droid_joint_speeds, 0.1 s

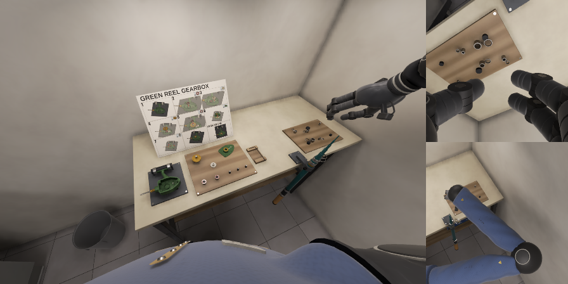R joints 14 118 -8 135 -55 6 63, 567 -516 237, 45 3 -89, 22 96 15, 30, tips 0 -27 177, 15 26 178, -15 25 178. Torso joints 599. Base. Camera 130 -9 592, 66 -1 -75, -2 -100 0

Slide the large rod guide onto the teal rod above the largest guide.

[-0.66, -0.15, 0.77, 0.00, -0.58, -0.31, 1.02, 0.81, 0.000, 0.000, 0.000, 0.000, 0.000, 0.000, 0.000, 0.000, 0.000, -0.002, 0.000, 0.000, 0.00]
